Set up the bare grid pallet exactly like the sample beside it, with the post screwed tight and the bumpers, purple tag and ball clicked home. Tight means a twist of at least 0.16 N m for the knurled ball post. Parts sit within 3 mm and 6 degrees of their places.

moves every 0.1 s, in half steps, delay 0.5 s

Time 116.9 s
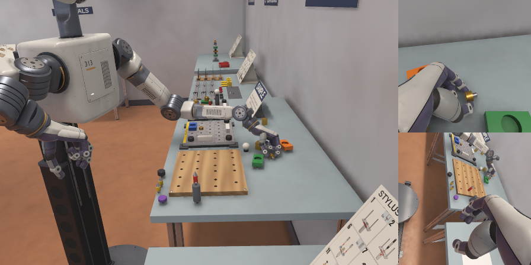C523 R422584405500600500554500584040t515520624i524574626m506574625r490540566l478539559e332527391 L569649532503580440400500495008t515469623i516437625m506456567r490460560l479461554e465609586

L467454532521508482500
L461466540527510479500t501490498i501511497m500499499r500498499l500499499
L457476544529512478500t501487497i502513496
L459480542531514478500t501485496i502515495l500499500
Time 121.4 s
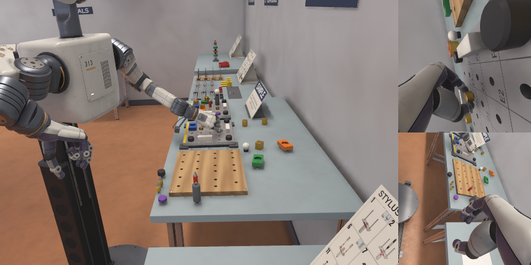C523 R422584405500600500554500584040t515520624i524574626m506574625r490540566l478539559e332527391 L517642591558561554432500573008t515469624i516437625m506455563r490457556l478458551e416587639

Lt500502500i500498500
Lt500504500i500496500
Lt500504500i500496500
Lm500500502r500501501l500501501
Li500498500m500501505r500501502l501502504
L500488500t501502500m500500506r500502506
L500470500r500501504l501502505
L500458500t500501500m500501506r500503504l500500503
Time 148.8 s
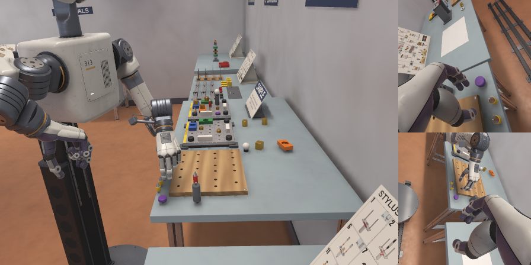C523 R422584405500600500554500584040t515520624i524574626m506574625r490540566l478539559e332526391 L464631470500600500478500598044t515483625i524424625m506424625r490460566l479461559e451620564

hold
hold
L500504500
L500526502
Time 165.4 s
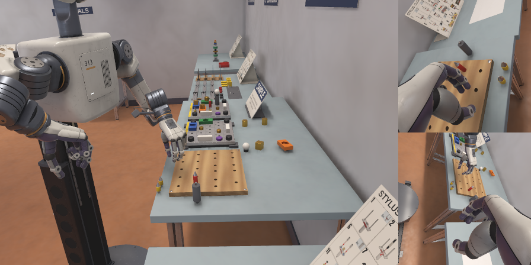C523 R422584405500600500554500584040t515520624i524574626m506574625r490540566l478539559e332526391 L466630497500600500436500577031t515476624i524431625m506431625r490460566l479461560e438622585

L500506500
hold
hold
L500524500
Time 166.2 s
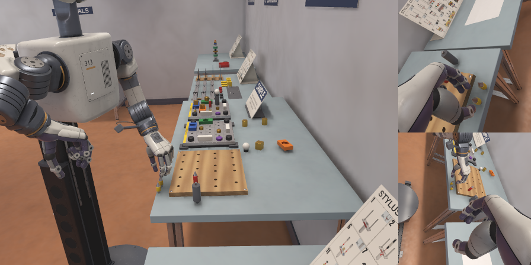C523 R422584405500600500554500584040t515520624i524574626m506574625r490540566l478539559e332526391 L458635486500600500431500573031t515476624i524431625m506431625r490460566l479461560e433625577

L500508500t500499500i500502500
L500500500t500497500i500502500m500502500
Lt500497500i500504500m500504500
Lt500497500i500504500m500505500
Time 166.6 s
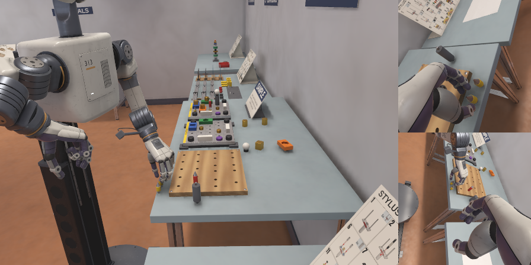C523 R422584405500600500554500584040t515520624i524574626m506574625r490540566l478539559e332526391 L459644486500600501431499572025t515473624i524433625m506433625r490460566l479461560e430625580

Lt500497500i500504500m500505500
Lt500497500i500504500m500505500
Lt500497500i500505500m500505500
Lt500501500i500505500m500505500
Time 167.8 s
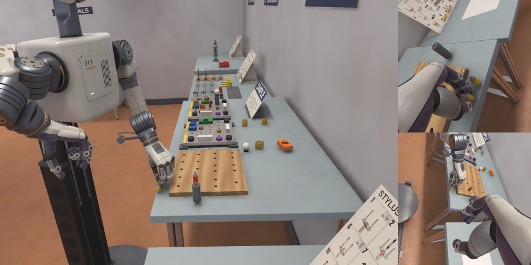C523 R422584405500600500554500584040t515520624i524574626m506574625r490540566l478539559e332526391 L459645486500600500431500572009t515466624i523441625m506442625r490460565l479461558e430625581

Lr500500497l500500498
hold
L500488500
L500470500r500499498l500499499
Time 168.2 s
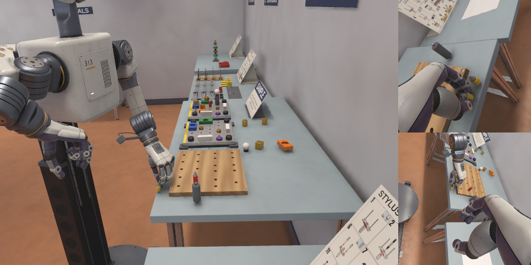C523 R422584405500600500554500584040t515520624i524574626m506574625r490540566l478539559e332526391 L459646486500600500431500572008t516465624i524441625m506443625r490460561l479460555e430625581

L513452506
L536444518500498500500e536494495
L559446534500496500500r499498499l500499499e547488512
L578456551500494498500
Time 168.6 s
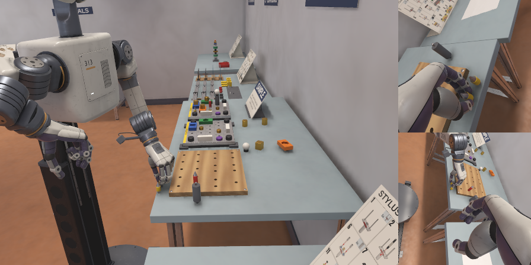C523 R422584405500600500554500584040t515520624i524574626m506574625r490540566l478539559e332526391 L459645486500600501431500572008t516465624i524441625m506443625r491460558l479460553e430625581

L583466564500492498500
L580472573498492498500
L574476580498492498500
L567482589500492498500
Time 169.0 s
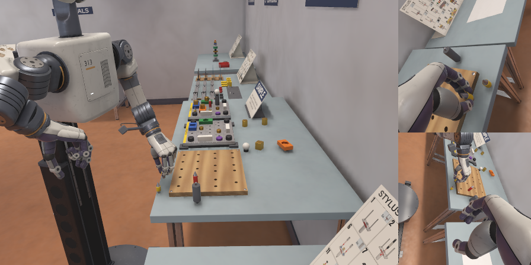C523 R422584405500600501554499584040t515520624i524574626m506574625r490540566l478539559e332526391 L465634489500600500430500571008t516465624i524441625m506443625r490459557l479459552e436623580

L557486597500492498500
L547488603500492498500
L536490607500492498500
L524490609500492498500
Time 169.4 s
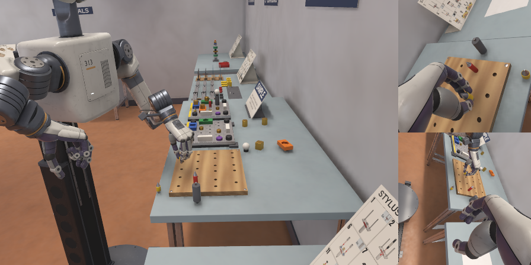C523 R422584405500600501554499584040t515520624i524574626m506574625r490540566l478539559e332526391 L481628504501600499426502567008t516465624i524442625m506443625r490458556l478458551e442619592

L514494611500490498500
L505496613498492498500
L497498614498492498500
L490496610500494498500e411422579
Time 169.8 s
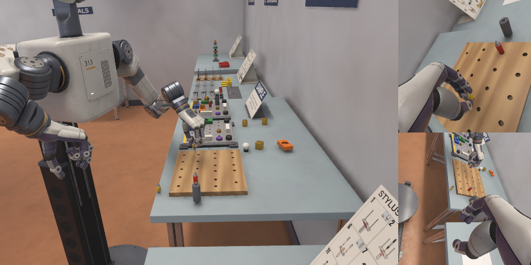C523 R422584405500600501554499584040t515520624i524574626m506574625r490540566l478539559e332526391 L491626525503600499422503563008t516465624i524441625m506443625r490458556l478458551e440610611

L483500609500494498500e389448549
L478504612500494500500e376456533
L472508613500492500500e376452521
L469512609e377456506
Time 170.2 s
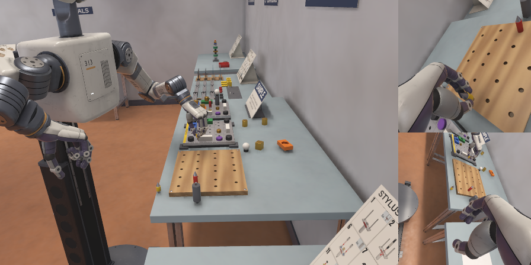C523 R422584405500600501554499584040t515520624i524574626m506574625r490540566l478539559e332526391 L492625548504600497419505558008t516465624i524442625m506443625r490458556l478458551e429593633

L474528590502494498500e395488483
L485550552e434516474
L495560519e471524477
L501550504
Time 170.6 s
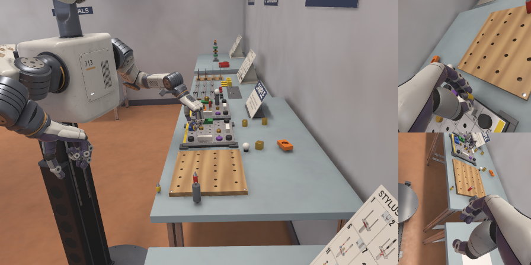C523 R422584405500600501554499584040t515520624i524574626m506574625r490540566l478539559e332526391 L488625570505600496417506555008t516465624i524442625m506443625r490458556l478458551e405583641

L502532500
hold
L498502500
hold
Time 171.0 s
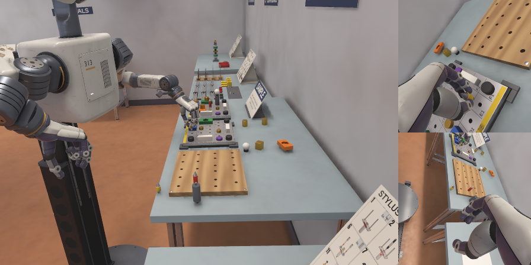C523 R422584405500600500554499584040t515520624i524574626m506574625r490540566l478539559e332526391 L484633582506600497415507553008t516465624i524442625m506443625r490458556l478458551e390583637

hold
hold
L498504502500500502500
L498506502
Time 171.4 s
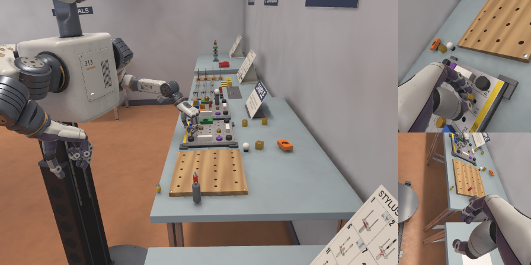C523 R422584405500600500554500584040t515520624i524574626m506574625r490540566l478539559e332526391 L484637582506600497415506553008t516465624i524442625m506443625r490458556l478458551e389584636

L498510502
L500510500
L500512500
L500512500
L500512500
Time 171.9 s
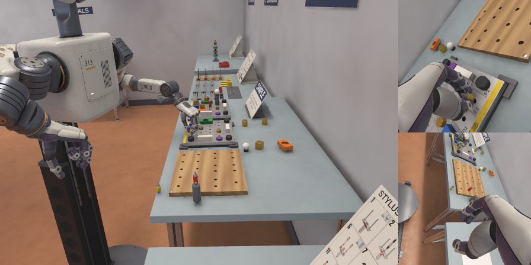C523 R422584405500600500554500584040t515520624i524574626m506574625r490540566l478539559e332526391 L484638582505600497415506553008t516465624i524442625m506443625r490458556l478458551e389584636

L500512500
hold
hold
hold
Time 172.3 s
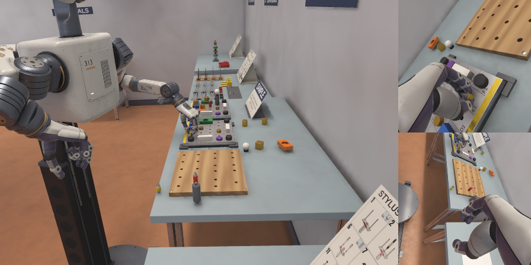C523 R422584405500600500554500584040t515520624i524574626m506574625r490540566l478539559e332526391 L484640582505600497415505553008t516465624i524442625m506443625r490458556l478458551e389585635

Lt500495499i500503499m500502499
L500498500t500499500i500501500m500501500
Lt500502500i500498500m500498500
Lt500503500i500496500m500496500
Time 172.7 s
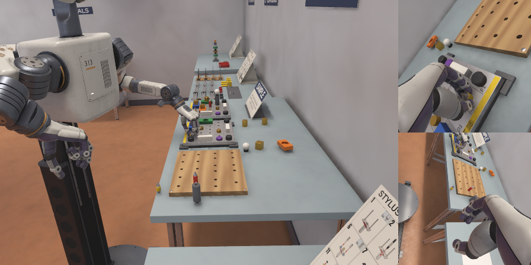C523 R422584405500600500554500584040t515520624i524574626m506574625r490540566l478539559e332526391 L484642583505600497415506553008t516465624i524442625m506443625r490458556l478458551e389585635

Lt500505500i500493500m500492500r500501502l500501501
Lt500505500r500500504l500501504
Lr500501503l500501503
L500488500r500501506l501501505
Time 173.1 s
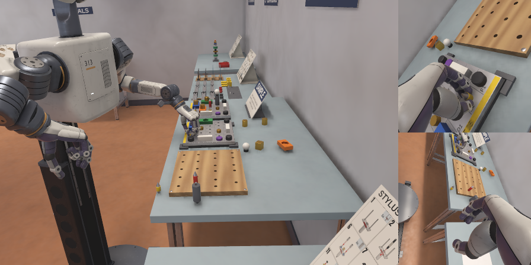C523 R422584405500600500554500584040t515520624i524574626m506574625r490540566l478539559e332526391 L484642583505600497415506553010t515466624i524441625m506442625r490458556l478458551e389585635

L500470500
L508448497500498502500r500500504l501501504
L519432494500496502500r500500502l500500502
L546438485498490502500t500513500i500488500m500487500r500500502
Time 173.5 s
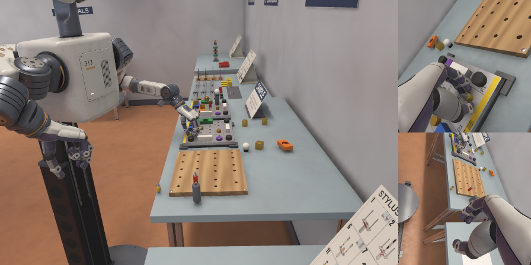C523 R422584405500600500554500584040t515520624i524574626m506574625r490540566l478539559e332526391 L484642583505600497415506553023t515472624i524434625m506434625r490458559l478459554e389585635

L580462473498484502500t500515500i500485500m500485500l500500501
L605480464500478502500
L615490463500476502500
L614494465500476502500
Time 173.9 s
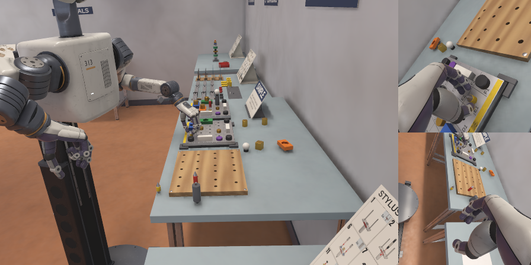C523 R422584405500600500554500584040t515520624i524574626m506574625r490540566l478539559e332526391 L485634582504600498415505552024t515473624i524434625m506434625r490460564l479461558e392583637

L611494463500476500500e620536457
L611494463500474500500e613542441
L611498461500474500500e605544428
L613500461500476500500
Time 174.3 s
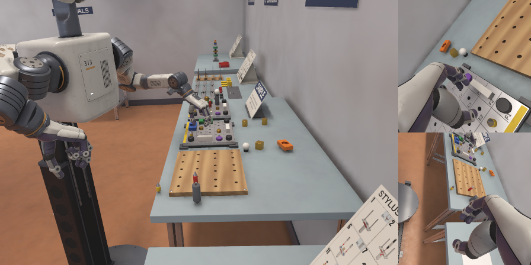C523 R422584405500600500554500584040t515520624i524574626m506574625r490540566l478539559e332526391 L501627577503600497409504541052t515486624i524419625m506419625r490460566l478461560e416589637

L613502461500476500500
L613502461500476500500
L611502461500476500500
L613504461500476500500
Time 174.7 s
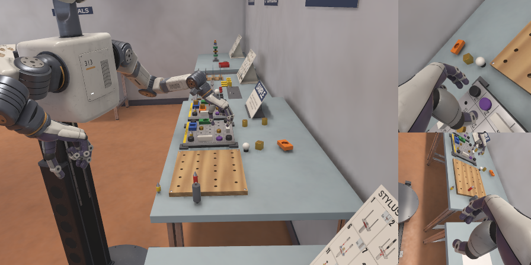C523 R422584405500600500554500584040t515520624i524574626m506574625r490540566l478539559e332526391 L524626570502600498403502525054t515488624i524419625m506419625r490460566l478461560e439597627

L613508461500476500500
L611512461502476500500
L611514461502476500500
L603516463502478500500
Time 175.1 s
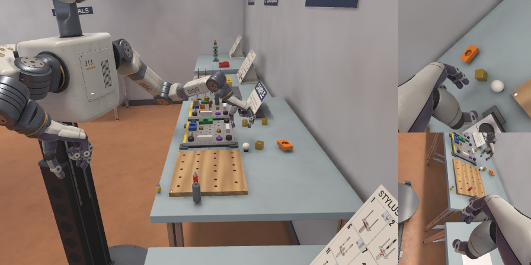C523 R422584405500600500554500584040t515520624i524574626m506574625r490540566l478539559e332526391 L547627563501600498400501508054t515488624i524419625m506419625r490460566l478461560e459601609

L590520467500482500500
L563526476500488498500
L534532488500492498500
L511528496
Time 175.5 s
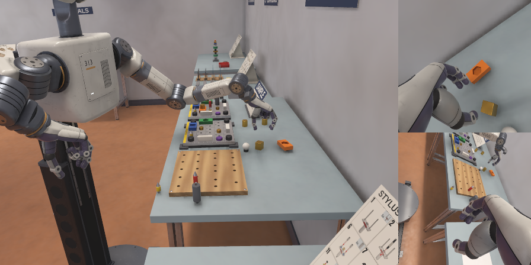C523 R422584405500600500554500584040t515520624i524574626m506574625r490540566l478539559e332526391 L570628556500600499400500490054t515488624i524419625m506419625r490460566l478461560e476597589

L502516500
hold
L500502498
hold
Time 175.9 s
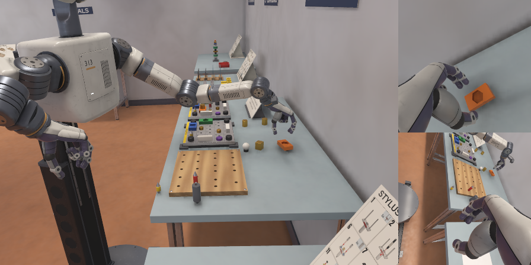C523 R422585405500600500554500584040t515520624i524574626m506574625r490540566l478539559e332526391 L586632551499600499402499479054t515488624i524419625m506419625r490460566l478461560e485590575

hold
hold
L501526504
L501550508502500498500t500496500i500504500m500504500
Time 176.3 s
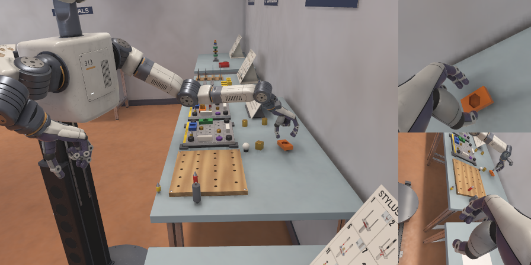C523 R422584405500600500554500584040t515520624i524574626m506574625r490540566l478539559e332526391 L587635550500600499402499478054t515488624i524419625m506419625r490460566l478461560e485590574

L501558506t500494500i500503500m500502500
L500544502t500497500i500503500m500503500
L500524500t500493500i499504500m500503500r500500499l501500499
Lt500501500i500501500m500500501r500501500l501500500
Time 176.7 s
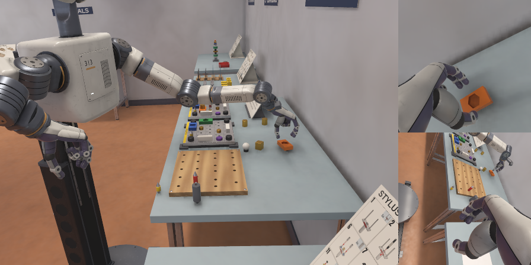C523 R422584405500600500554500584040t515520624i524574626m506574625r490540566l478539559e332526391 L587635550500600499402500478054t515488624i524419625m506419625r490460566l478461560e485590574

L500500500m500500501r500500501
Lt500496500i500506500m500506500r500500501
Lt500499500i500501500m500502499
Lt500492499i500504499m500504498r500500498l500500499
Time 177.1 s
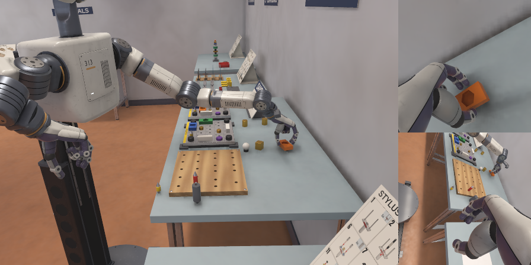C523 R422584405500600500554500584040t515520624i524574626m506574625r490540566l478539559e332526391 L587645551501600500402501478046t515483624i524422625m506422625r490460566l478461560e484592572

Lt500501500i500501500m500505500r500500499l500501500
Li500499500m500504500
Lt500495500i500502500m500501500
Lt501485498i499506499m500502499r500499498l500499498
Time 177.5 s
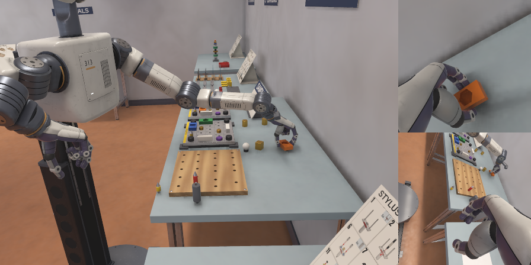C523 R422584405500600500554500584040t515520624i524574626m506574625r490540566l478539559e332526391 L587646551501600500402501478040t515481624i524426626m506426626r490460566l479461560e484592572

Lt501478495i499509498m500506497r500500497l501500497
Lt501481495i499509498m499508497r500500497l501500497
Lt501481495i499511498m499510497r500500497l501499497
Lr500500497l501500497
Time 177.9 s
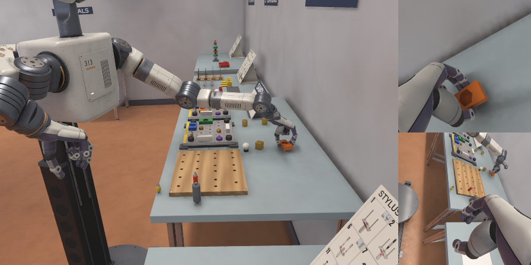C523 R422584405500600500554500584040t515520624i524574626m506574625r490540566l478539559e332526391 L587646551501600500402501478039t515481624i524426625m506428625r490460565l479462560e484592572

Lr500500497l500500498
Lr500500497l500500498
hold
L500490500
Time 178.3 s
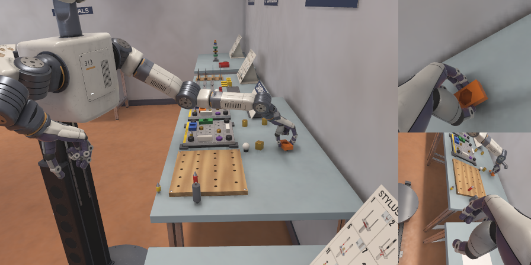C523 R422584405500600500554500584040t515520624i524574626m506574625r490540566l478539559e332526391 L587646551501600500402501478035t515477624i524427625m506427625r490460562l479461556e484592572

L500470500r500499498l500499499
L485452507
L457446518500504500500
L425454532500506502500r499499499l500499499
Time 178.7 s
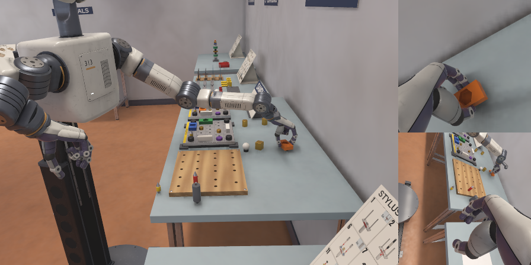C523 R422584405500600500554500584040t515520624i524574626m506574625r490540566l478539559e332526391 L587646551501600500402501478035t515477624i524428625m506427625r490460559l479461553e484592572

L406466540500508502500e440542594
L396478544500508500500e431536600
L392484544500510500500r500498499
L390488545500510502500
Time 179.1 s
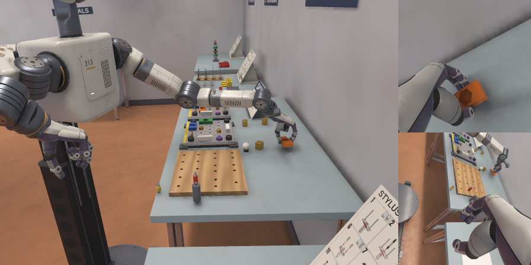C523 R422585405500600501554500584040t515520624i524574626m506574625r490540566l478539559e332526391 L585639552501600500402501478035t515477624i524428625m506427625r490459557l479460552e482594578

L390490545498510502500
L390492545498508502500
L392494544500508502500
L390496545500508502500
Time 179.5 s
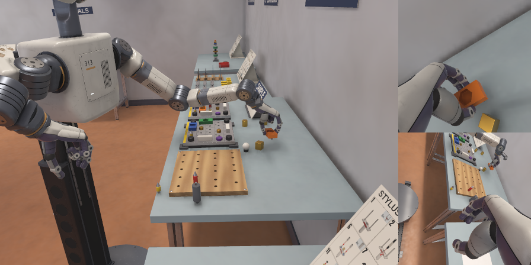C523 R422584405500600501554499584040t515520624i524574626m506574625r490540566l478539559e332526391 L566633560502600500401502484035t515477624i524428625m506428625r490458556l478459551e468602597

L392498544500510502500
L391500547500510502500
L392500544500508502500
L392504544498508502500
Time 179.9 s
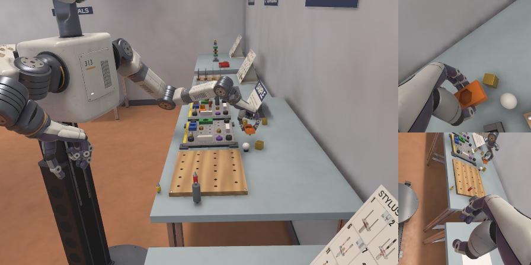C523 R422584405500600501554499584040t515520624i524574626m506574625r490540566l478539559e332526391 L544631568501600500401501490035t515477624i524428625m506428625r490457556l478459551e450603614

L390506545498510502500
L400512541500508502500
L415520534500506500500
L442528525500504500500
